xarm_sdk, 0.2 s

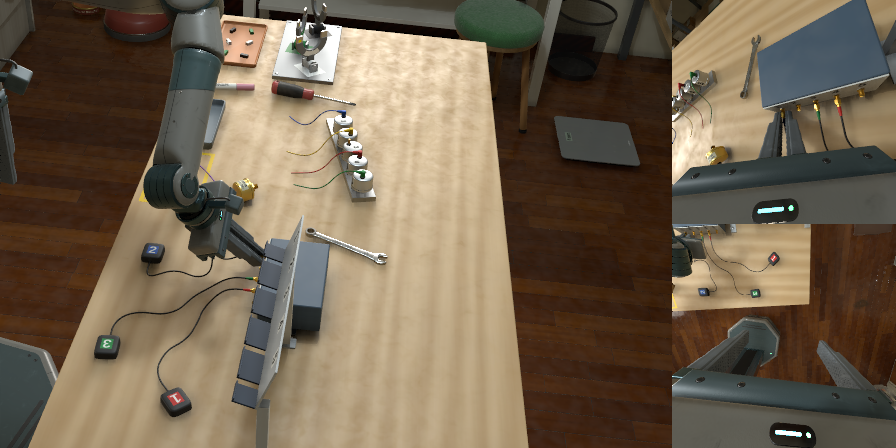R 445 -274 390, 0 0 -100, 0 -100 0, 128. L 681 143 35, 42 43 -80, 18 -90 -40, 7. Camera 1086 -1056 1136, -17 76 -63, 96 27 8
right.set_servo_cartesian([445.3, -274.4, 389.6, -179.9, 0.1, 0.0])
right.set_gripper_position(850)
left.set_servo_cartesian([681.4, 142.8, 35.0, -153.6, -27.2, -1.6])
left.set_gripper_position(49)

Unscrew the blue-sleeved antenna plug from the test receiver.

right.set_servo_cartesian([445.2, -273.6, 389.9, -179.9, 0.1, -0.1])
left.set_servo_cartesian([681.0, 144.1, 34.1, -179.2, -29.9, 10.8])
left.set_gripper_position(2)
